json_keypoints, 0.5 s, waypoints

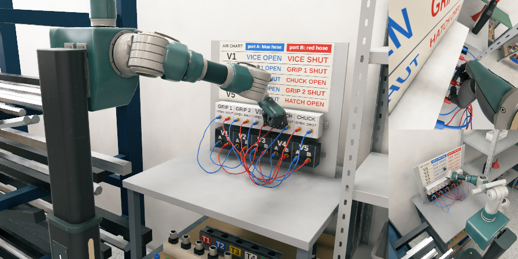R 695 -253 186, 23 13 -97, -4 -99 -14, 6, tips 14 32 106, 18 61 109, 6 45 63, -10 42 56, -22 41 51. Base. Camera -650 -841 562, 78 57 -26, 59 -80 0
{"arm": {"points": [667.4, -267.9, 302.3, 695.0, -239.8, 188.2, 694.0, -265.7, 184.6], "thumb": [14.1, 31.9, 105.5], "index": [17.9, 61.4, 109.0], "middle": [6.4, 44.6, 63.0], "ring": [-9.7, 42.3, 56.0], "little": [-21.9, 41.2, 51.0]}, "base": [0.0, 0.0, 0.000]}

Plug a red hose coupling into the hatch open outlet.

{"arm": {"points": [639.1, -272.8, 333.0, 666.6, -241.5, 219.3, 665.4, -273.8, 214.8], "thumb": [17.2, 28.6, 106.5], "index": [17.2, 66.7, 107.1], "middle": [6.4, 43.8, 74.1], "ring": [-9.7, 40.1, 63.2], "little": [-21.2, 39.2, 57.4]}, "base": [-0.2, 0.0, 0.000]}
